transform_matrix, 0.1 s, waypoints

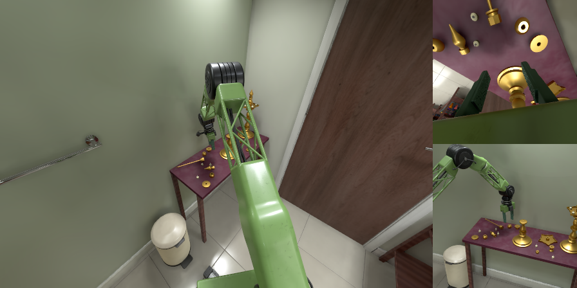R 948 76 822, 1 -14 -99, 98 20 -2, 64. Base. Head -9 35. Camera 27 182 1504, 81 -12 -58, -15 -99 0
matrix: -0.196 0.980 0.011 0.948 0.970 0.196 -0.141 0.076 -0.140 -0.018 -0.990 0.822; gripper: 0.064
base: 0.000 0.000 0.000
head: -0.150 0.619

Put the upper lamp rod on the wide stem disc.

matrix: -0.221 0.975 0.034 0.938 0.957 0.224 -0.185 0.138 -0.188 -0.008 -0.982 0.762
head: -0.148 0.620
